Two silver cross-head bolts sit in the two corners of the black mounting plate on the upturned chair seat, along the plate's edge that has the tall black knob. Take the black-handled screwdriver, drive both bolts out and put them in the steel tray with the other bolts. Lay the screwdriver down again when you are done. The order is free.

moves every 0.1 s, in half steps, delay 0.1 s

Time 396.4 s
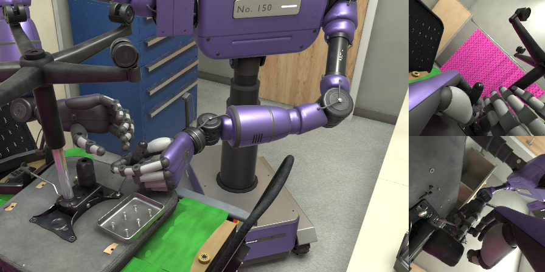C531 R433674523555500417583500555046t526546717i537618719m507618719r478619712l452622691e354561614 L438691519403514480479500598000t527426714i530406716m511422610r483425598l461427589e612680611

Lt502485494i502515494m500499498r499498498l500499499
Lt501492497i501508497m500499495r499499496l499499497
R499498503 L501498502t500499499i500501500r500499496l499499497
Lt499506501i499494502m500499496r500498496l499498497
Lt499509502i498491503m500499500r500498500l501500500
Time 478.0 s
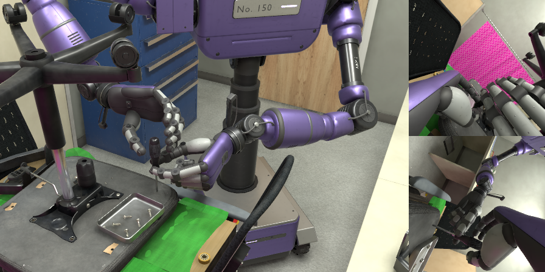C531 R464674524525523406597488523056t526541718i537623720m507623720r478624713l451628691e354557620 L465691526401510492491484598001t522432715i530389717m511421609r483425598l462427589e639695622

R501504488494504501500
R502506478490506503500
R502508470486506503500
R502506458484508504500
R500506448480510506500
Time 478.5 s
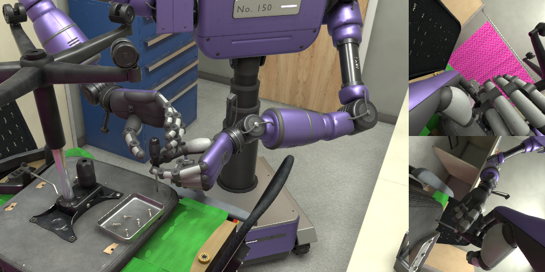C531 R465675518520515403598493519057t526541718i537623720m507623720r478624713l451628691e349569618 L465691526401510492490484598001t522432715i530389717m511421609r483425598l462427589e639695621

R498502445479512507500 Lt503479492
R496496446480510506500
R494496451486508503500
R494496458
R494498472
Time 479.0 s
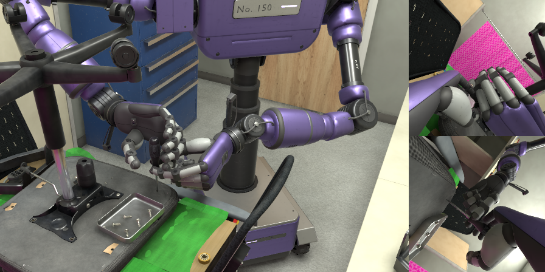C531 R463675503509500400600500509057t526541718i537623720m507623720r478624713l451628691e345587616 L465691526401510492490484598001t521432715i530389717m511421609r483425598l462427589e639695621

R496496484500498500500
hold
R498498501
hold
hold
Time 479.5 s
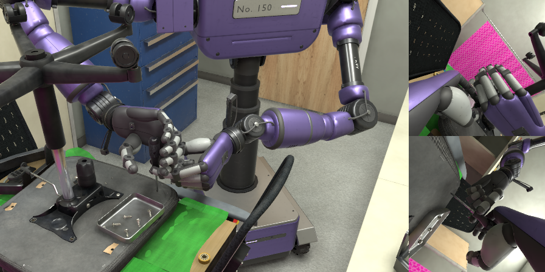C531 R463674499510500400600500510057t526541718i537623720m507623720r478624713l451628691e345587616 L465691526401510492491484598001t521432715i530389717m511421609r483425598l462427589e639695621

hold
Rt516508500i501515501m500505501
Rt561535491i503547498m500528506r499517503l499504500 Lt502479492
Rt587570467i506590479m500584499r497554501l493522498
Rt572597438i508602456m500612478r494602479l484556484
Rt513605423i506573457m501606455r493601462l483566472
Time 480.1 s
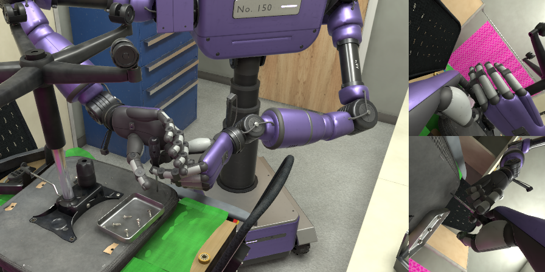C531 R463674499510500401599500510078t617605688i543714701m507706720r474683714l444654688e345587616 L465691526401510492491484598001t521432715i529390717m511421609r483425598l462427589e639695621

Rt479577442i503534472r495568460l487558464 Lt508478492i501517495
Rt478553455m501516487r499517486l497522484
Rt486525479i500485512m500488510r500501499l499508492 Lt505463489i500501502m501500500
Rt480506503i496396535m500421538r502464525l501491507 Lr500499499
Rt469486522i492336488m501339505r507378526l506445525 Lr501499499
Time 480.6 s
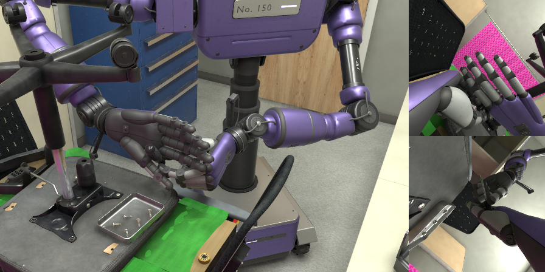C531 R461674496517496401598508516045t627655644i545715697m508737704r470737687l432705659e345585616 L468693527401511490488482598008t528448719i530406710m512421609r483425598l462427589e641697623

Rt450469531i493357421m502333434r512328463l522376501 Lr500500499l499500500
Rt449468524i496434408m502398392r510368403l527371441
Rt459483511m501472422r506446407l513421416 Lt506472490i501509497
Rt478493501i499501486l509484439 Lt506477493i502522493
Rt494495500i500501494m500500493r500500489l506502483 Ll501500500
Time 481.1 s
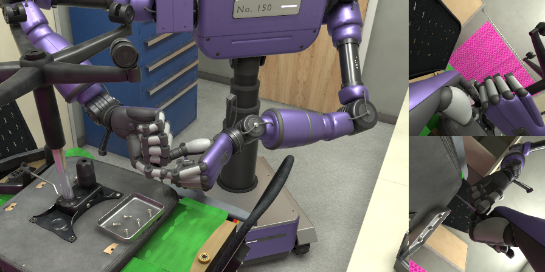C531 R463674499511499401599501511000t561620678i536573614m510570615r483563611l460563602e345587616 L465692526401510492491484598000t521431715i529392717m512421609r483425597l460427589e639695622

Rt499495500i500501494r500502491l502503493 Lr501500500
Lt509477493i503521493m499500500r500499500
Rr500501497l500501497 Lr500499500
Rr500501499 Li503521493r498500500l502500500
hold
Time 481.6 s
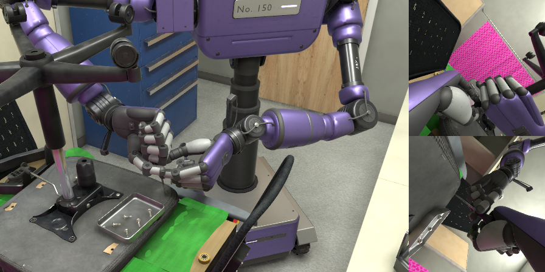C531 R463674499510500401599500510000t562614678i536573610m510570612r483566603l462565596e345587616 L465692526401510492491484598000t521432716i528395716m511421609r482425598l461427589e639695622

hold
hold
hold
hold
Ri500501499
Lt510478493i503521493l501500500
hold
hold
hold
Ri501501499
hold
Li503522492
hold
Ri500501500
Rm500500499
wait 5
Lt510479493
hold
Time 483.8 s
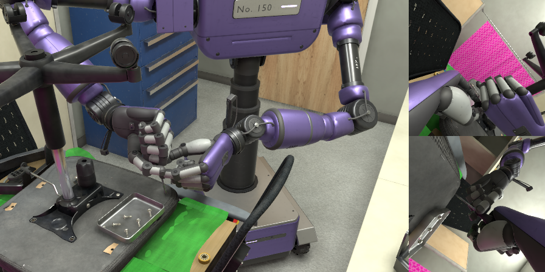C531 R463674499510500401599500510000t561614679i536574611m510570612r483566602l462565596e345587616 L465692526401510492491484598000t522433717i528395716m511421609r482425598l461427589e639695622

hold
Rm499501500
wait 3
Lt510479493i503523491
hold
Rm501500499
hold
hold
